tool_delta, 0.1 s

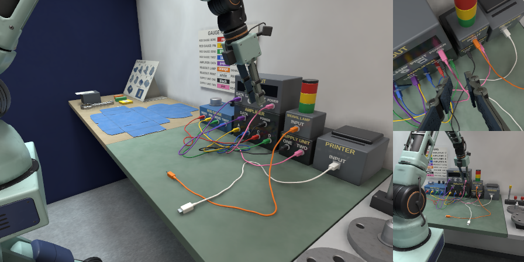R 176 148 686, 37 92 15, 35 1 -94, 28. Base. Camera 355, -1 35 94, 100 3 0

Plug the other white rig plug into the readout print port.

R466517498483500535500 B500500500
